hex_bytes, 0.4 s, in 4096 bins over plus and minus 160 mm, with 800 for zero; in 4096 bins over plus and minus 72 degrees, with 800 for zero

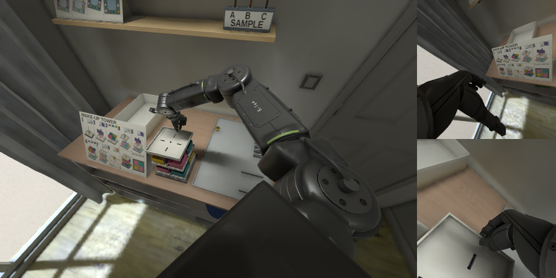R -161 518 517, -8 97 -22, 31 23 92, 0, tips 12 34 104, 20 43 105, 5 44 104, -9 36 47, -18 35 43. L -484 277 115, 0 100 0, 61 0 -79, 81, tips 13 10 103, 18 -89 104, 3 -90 105, -11 -90 102, -24 -88 86. Base. Head -38 49. Camera 743, 0 76 66, 100 0 0

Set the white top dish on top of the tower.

8078098057FF80C7FFFFF800800800800800800800800800800800800800800800800800800800800800000800800800800800800800800800800800800800800800800800800800800
